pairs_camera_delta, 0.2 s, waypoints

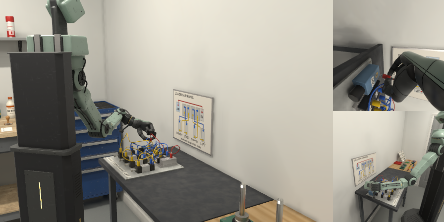R -94 184 2044, 51 71 -48, 79 -16 60, 1, tips 24 42 128, 24 69 131, 8 54 75, -13 52 67. Base. Camera 651, 0 -98 -19

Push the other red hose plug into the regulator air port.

position x=+0 y=+4 z=+1 rotation rx=-2.8 ry=+0.0 rz=+0.0 grip=-1 thumb thumb_x=+1 thumb_y=+7 thumb_z=-3 index index_x=+1 index_y=-6 index_z=-3 middle middle_x=+0 middle_y=+0 middle_z=+0 ring ring_x=+0 ring_y=+0 ring_z=+0 | base forward=+0 left=+0 turn_left=+0.0
